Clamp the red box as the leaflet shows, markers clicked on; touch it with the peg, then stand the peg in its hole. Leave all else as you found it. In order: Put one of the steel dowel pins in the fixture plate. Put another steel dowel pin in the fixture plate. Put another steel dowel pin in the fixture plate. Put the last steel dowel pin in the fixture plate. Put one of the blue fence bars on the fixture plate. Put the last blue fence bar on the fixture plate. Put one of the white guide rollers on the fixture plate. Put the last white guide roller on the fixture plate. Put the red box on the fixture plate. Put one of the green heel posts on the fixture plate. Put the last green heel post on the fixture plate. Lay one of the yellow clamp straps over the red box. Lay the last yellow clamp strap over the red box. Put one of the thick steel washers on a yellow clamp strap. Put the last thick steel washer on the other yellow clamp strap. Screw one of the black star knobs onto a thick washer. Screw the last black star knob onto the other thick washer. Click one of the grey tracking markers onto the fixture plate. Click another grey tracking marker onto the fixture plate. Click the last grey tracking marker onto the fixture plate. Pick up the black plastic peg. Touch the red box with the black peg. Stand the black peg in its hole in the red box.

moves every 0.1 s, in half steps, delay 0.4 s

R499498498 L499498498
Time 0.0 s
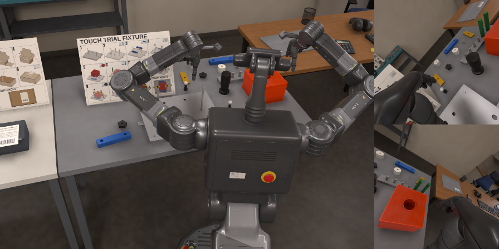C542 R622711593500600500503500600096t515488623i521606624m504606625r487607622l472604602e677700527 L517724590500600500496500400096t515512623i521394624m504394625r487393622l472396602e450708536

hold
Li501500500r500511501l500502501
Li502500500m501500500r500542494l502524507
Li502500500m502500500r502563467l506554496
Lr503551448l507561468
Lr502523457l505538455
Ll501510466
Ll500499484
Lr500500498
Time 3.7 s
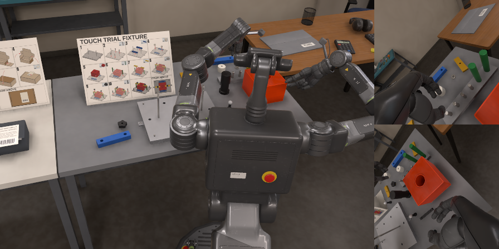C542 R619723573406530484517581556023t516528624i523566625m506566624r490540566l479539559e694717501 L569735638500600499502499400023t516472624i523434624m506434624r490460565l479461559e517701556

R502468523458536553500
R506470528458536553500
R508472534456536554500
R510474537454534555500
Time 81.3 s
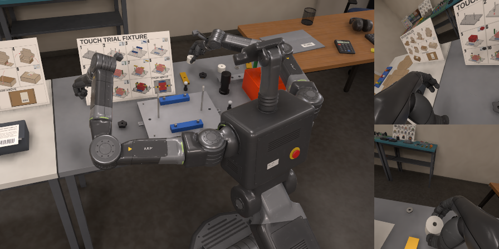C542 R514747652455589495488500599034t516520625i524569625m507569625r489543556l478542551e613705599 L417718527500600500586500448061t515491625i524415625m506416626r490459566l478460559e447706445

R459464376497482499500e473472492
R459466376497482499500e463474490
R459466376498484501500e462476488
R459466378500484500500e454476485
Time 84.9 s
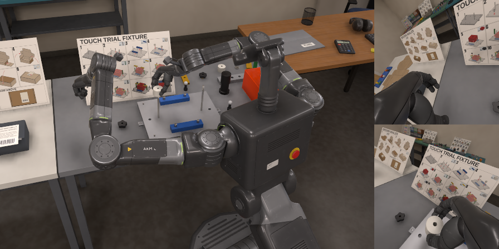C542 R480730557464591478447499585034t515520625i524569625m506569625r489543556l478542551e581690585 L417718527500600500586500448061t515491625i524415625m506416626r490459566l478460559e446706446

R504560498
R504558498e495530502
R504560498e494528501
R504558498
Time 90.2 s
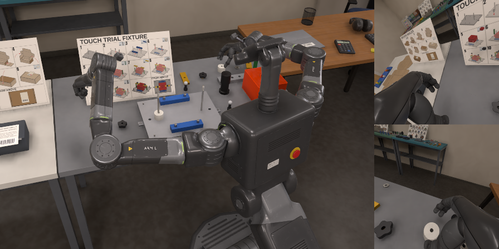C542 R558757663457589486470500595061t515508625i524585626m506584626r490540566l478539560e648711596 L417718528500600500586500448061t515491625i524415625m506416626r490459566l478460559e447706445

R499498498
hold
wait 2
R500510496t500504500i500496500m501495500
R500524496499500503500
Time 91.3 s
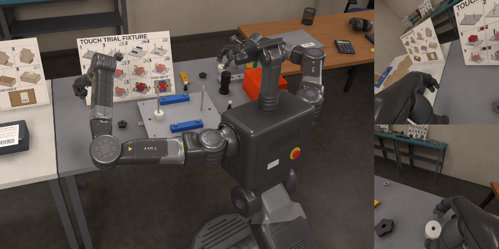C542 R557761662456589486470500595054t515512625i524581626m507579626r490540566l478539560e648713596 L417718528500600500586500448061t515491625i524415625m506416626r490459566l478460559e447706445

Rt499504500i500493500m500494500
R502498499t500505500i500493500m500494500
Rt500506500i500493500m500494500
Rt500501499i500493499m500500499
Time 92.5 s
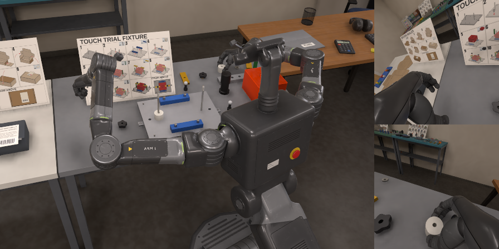C542 R557765662456589486470500595035t515519624i524568626m507569625r490540563l479540557e647713596 L417718528500600500586500448061t515491625i524415625m506416626r490459566l478460559e446706446

R502484499l500500498
R501458497r500501497l500501498
R496432486500496500500t500513498l500501498
R490416463500490500500i499493498r500501498
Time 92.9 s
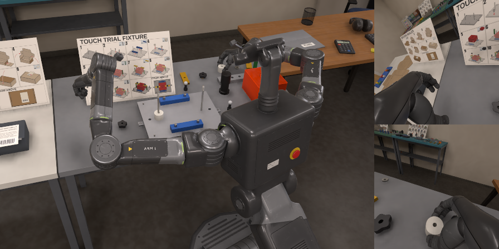C542 R557765662456589486470500595035t515519624i524568625m506569625r490540560l479540554e647713596 L417718528500600500586500448061t515491625i524415625m506416626r490459566l478460559e446706446

R480422435500484500500l500501499
R472436407500482500500t501514498m500494498r500501499l500501499
R466450393500482500500t501515497m500493497r500501499e518476492
R463454385500482500500t501516497r500502499e512472493
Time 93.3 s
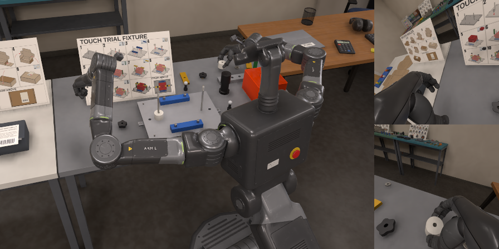C542 R556755659456589485467500595035t515519624i524568626m506569625r490541557l478541552e649710595 L417718528500600500586500448061t515491625i524415625m506416626r490459566l478460559e446706445

R462454384500482500500m500493498
R462454384500480500500
R464458385499480498500
R463456385497480499500
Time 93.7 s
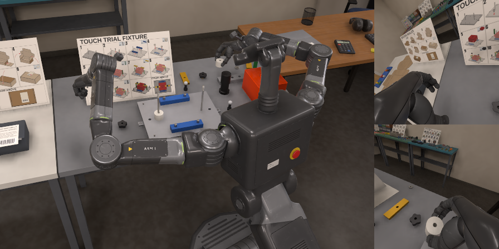C542 R550744639459589480456500590034t515519624i524568625m506568625r490543556l478542551e653705593 L417718528500600500586500448061t515491625i524415625m506416626r490459566l478460559e446706445

R463454385498482501500e480476504
R464454385498482501500e474472505
R464456385500482500500e467468506
R464454385500480500500e463464505
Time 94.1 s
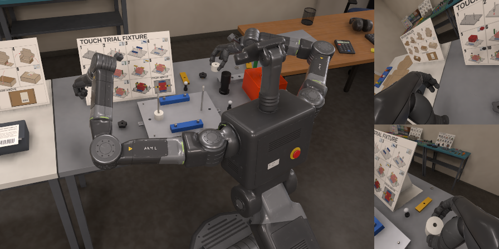C542 R543736619462589476447500584034t515519624i524568625m506569625r490544556l478542551e653702593 L417718528500600500586500448061t515491625i524415625m506416626r490459566l478460559e447706445

R465454386500480500500
R464456389500482500500
R470472402498484501500
R480498430498488501500
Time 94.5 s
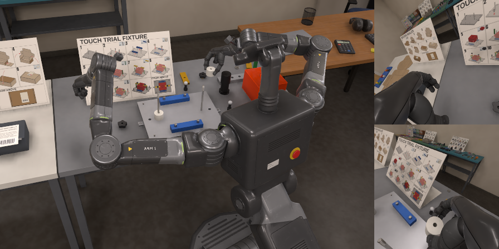C542 R534726593465589471435500576034t515519624i524568625m506569625r490544556l478542551e646695594 L417718528500600500586500448061t515491625i524415625m506416626r490459566l478460559e446706446

R490514463
R498512486
hold
hold
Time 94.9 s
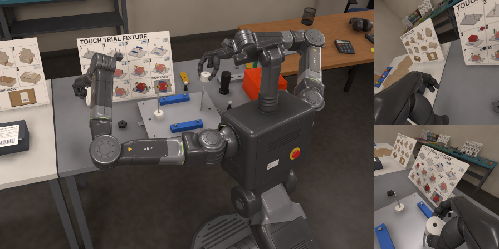C542 R528721574469589467427500569034t515519624i524568625m506569625r490544556l478542551e637690595 L417718527500600500586500448061t515491625i524415625m506416626r490459566l478460559e446706446

hold
hold
hold
R504498500
hold
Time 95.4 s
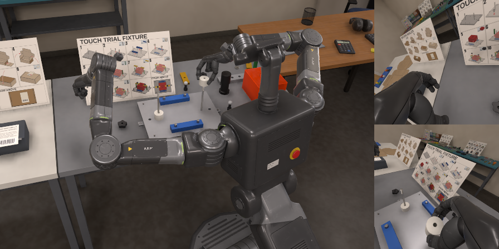C542 R527723572469589466427500568034t515519624i524568625m506569625r490544556l478542551e636690596 L417718528500600500586500448061t515491625i524415625m506416626r490459566l478460559e446706446

R504498500
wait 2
R502498499504500498500
R499498498507500495500
R499498498508500494500
R500500500505500496500
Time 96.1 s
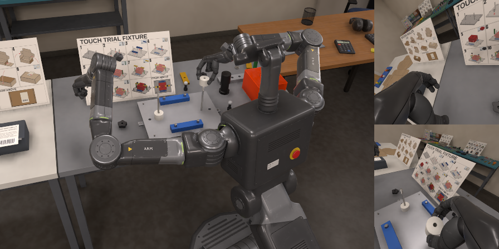C542 R528723572469589466427500568034t515519624i524568625m506569625r490544556l478542551e636690596 L417718528500600500586500448061t515491625i524415625m506416626r490459566l478460559e446706446

R502502499
R502506499
R504510498
R504510498
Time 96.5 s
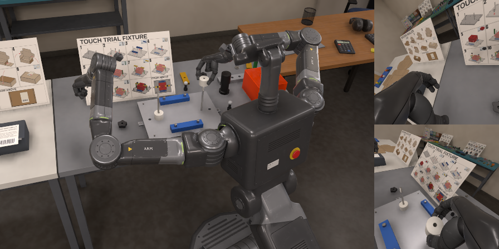C542 R527724573472591470427500568034t515519624i524568625m506569625r490544556l478542551e634689596 L417718527500600500586500448061t515491625i524415625m506416626r490459566l478460559e446706446

R504510500e502500499
R502510499
R502506499
hold
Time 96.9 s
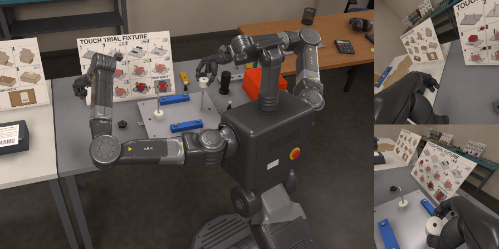C542 R527726572472591470427500568034t515519624i524568625m506569625r490544556l478542551e634690596 L417718528500600500586500448061t515491625i524415625m506416626r490459566l478460559e446706446

hold
R504518498
R504540498
R504556500
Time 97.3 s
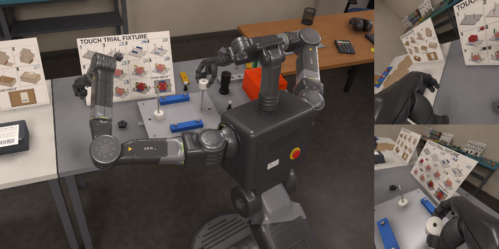C542 R527727573472591470427500568034t515519624i524568625m506569625r490544556l478542551e634690596 L417718528500600500586500448061t515491625i524415625m506416626r490459566l478460559e447706445

R503558501
R502562499
R502562499e496528506
R504562498e498526505
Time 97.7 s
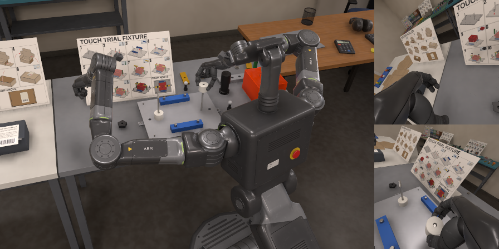C542 R527734572472591470427500568034t515519624i524568625m506569625r490544556l478542551e634693597 L417718527500600500586500448061t515491625i524415625m506416626r490459566l478460559e447706445

R504558498
R504560498
R503558501
R502546499
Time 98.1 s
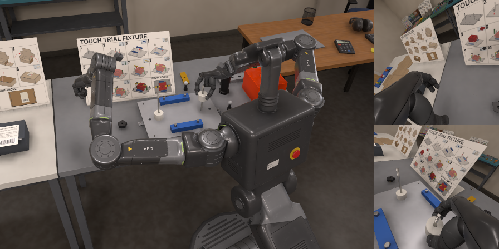C542 R527747573472591470427500568034t515519624i524568625m506569625r490544556l478542551e633699598 L417718528500600500586500448061t515491625i524415625m506416626r490459566l478460559e446706446

R502528499
R504512498
hold
hold
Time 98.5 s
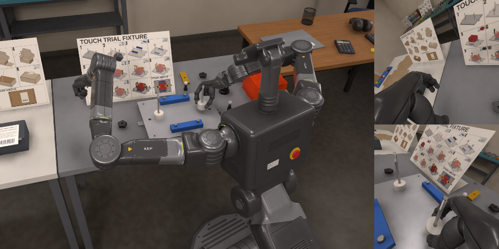C542 R527758573472591470427500568034t515519624i524568625m506569625r490544556l478542551e633706599 L417718528500600500586500448061t515491625i524415625m506416626r490459566l478460559e446706446

R503498501
hold
Rt500508499i500496499m500496499
Rt499500500i500500501m500500501
R502496499t500499500i500501500m500501500
Rt500499500i500502500m500502500
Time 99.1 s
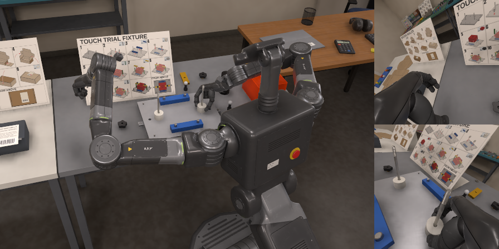C542 R527760572472591470427500568034t514519624i524568625m506569625r490544556l478542551e633707599 L417718527500600500586500448061t515491625i524415625m506416626r490459566l478460559e446706446

R506484504t500498499i500502499m500502499
R514464511t500498500i500503500m500503500
R518438516500496500500t501493500i500510500m500510500r500498504l501498502e527460492
R519418518502490499500t501489500i500515500m500515500l501497503e533448490
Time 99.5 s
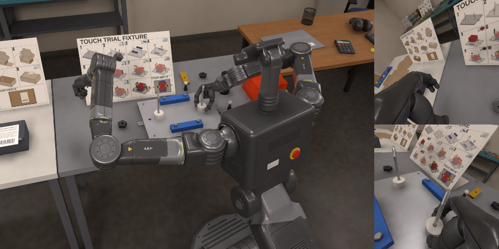C542 R527760573472591470427500568038t514517624i524570626m506570626r490544556l478542551e633707599 L417718528500600500586500448061t515491625i524415625m506416626r490459566l478460559e446706446

R535418526507478497500i500513500m500513500r500498507l500499504
R565436539515462494500t500495500r500500504l500500503
R595458552519450494500t500499500r500500504l500500502
R609472559523446497500l500500502
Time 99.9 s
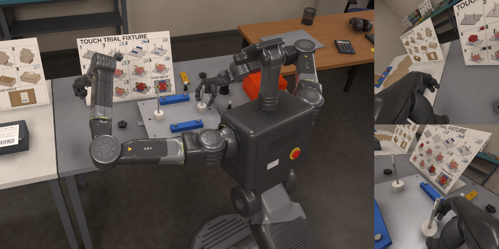C542 R530750575473591470425500566054t515511624i524580626m506580626r490542559l479540553e637701598 L417718528500600500586500448061t515491625i524415625m506416626r490459566l478460559e446706446

R614480561523446497500r500500502
R619482561523444497500l501500502
R619482561522444495500r500499501
R618482559522446495500r500499501l500500502e556512464
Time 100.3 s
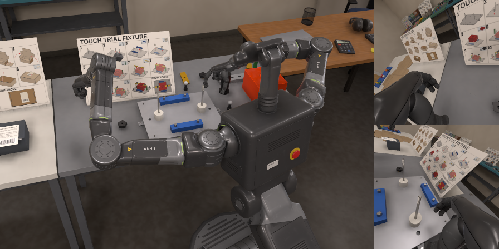C542 R546740585485596475409496541066t515506624i524587626m506587626r490541564l478539556e655699592 L417718528500600500586500448061t515491625i524415625m506416626r490459566l478460559e446706446

R616482560522446495500i500501500l500500502
R619482561524444496500r500500501
R604494553520452496500
R576512539514464496500
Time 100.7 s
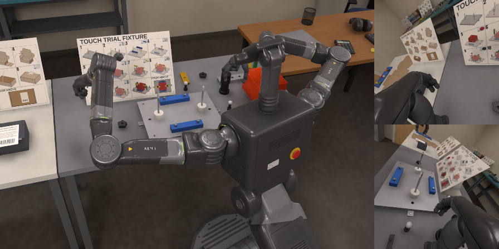C542 R570737597495599486400495505066t515506624i524587626m506587626r490541565l479539558e670704584 L417718528500600500586500448061t515491625i524415625m506416626r490459566l478460559e446706446

R542522521507480495500
R518514507505490496500
hold
hold
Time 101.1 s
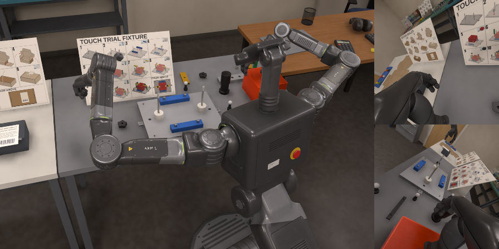C542 R589735607498600497403497475066t515506624i524587626m506587626r490541566l479539560e676706580 L417718528500600500586500448061t515491625i524415625m506416626r490459566l478460559e446706446

hold
hold
hold
R499498498
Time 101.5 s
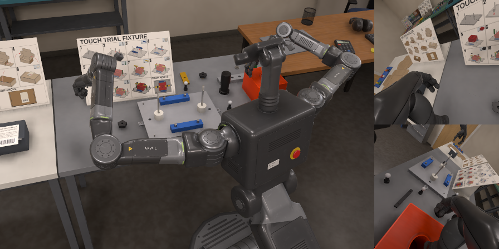C542 R592738609500600500405500468066t515506624i524587626m506587626r490541566l479539560e677707579 L417718528500600500586500448061t515491625i524415625m506416626r490459566l478460559e446706446

hold
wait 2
R501514497500502500500t500506500i500496500m500495500
R503532497
R503542497i500496500m500495500
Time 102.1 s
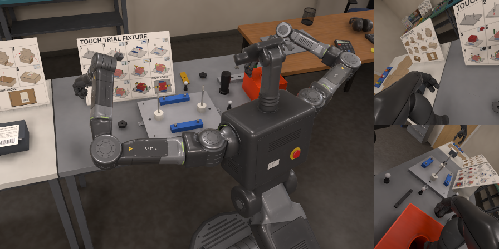C542 R592738609500600500405500468066t515506624i524587626m506587626r490541566l479539560e676707579 L417718528500600500586500448061t515491625i524415625m506416626r490459566l478460559e447706446

R501540497t500505500i500495500m500495500
R501532497t500504500i500495500m500495500
R501522497t500504500i500495500m501495500
Rt500504500i500495500m501494500
